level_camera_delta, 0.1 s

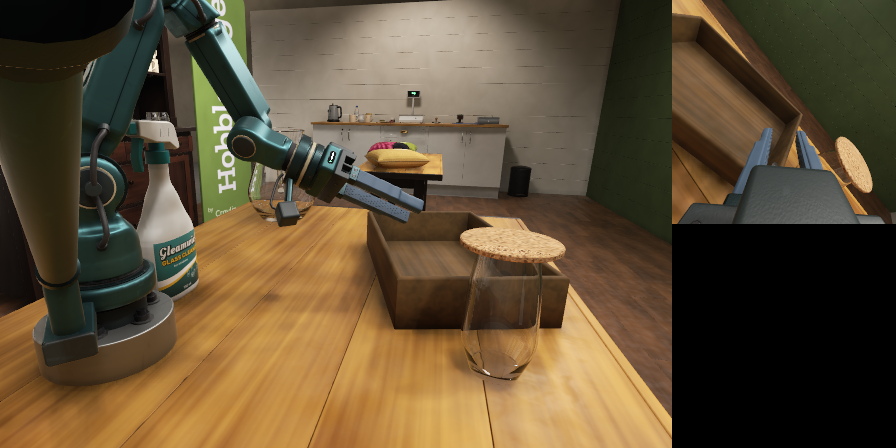R 99 130 541, 91 41 6, 30 -56 -77, 30. Camera 282, 0 27 96, 100 -1 0

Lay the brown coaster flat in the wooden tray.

R504506467477510491497
